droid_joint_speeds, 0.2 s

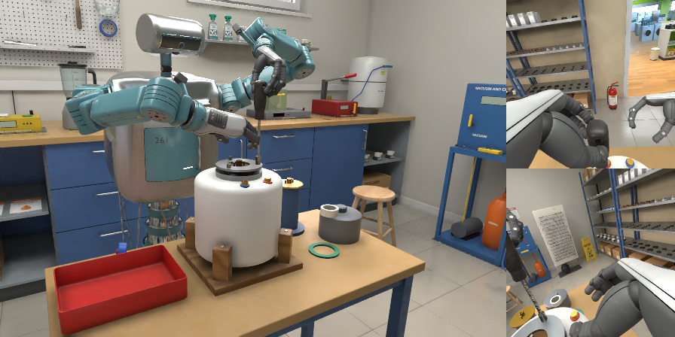R joints 98 13 -69 41 131 -75 -2, 600 2 1089, -58 58 -57, 71 71 0, 46, tips 15 17 124, 22 78 125, 4 77 125. L joints 139 48 -92 116 86 -75 105, 507 124 1204, 20 -51 -84, -93 -36 0, 27, tips 16 -27 124, 22 -71 126, 1 -68 125. Torso joints 247. Base. Camera 1331 -402 1243, -82 51 -26, 52 86 3

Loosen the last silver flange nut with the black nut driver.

[0.00, 0.00, 0.00, 0.00, 0.00, 0.00, 0.00, 0.52, 0.000, 0.000, 0.000, 0.000, 0.000, 0.000, 0.000, 0.000, 0.000, 0.00, 0.00, 0.00, 0.00, 0.00, 0.00, 0.00, 0.60, -0.005, 0.039, -0.002, -0.004, -0.021, -0.005, 0.004, -0.022, 0.000, 0.000, 0.000, 0.000, 0.00]
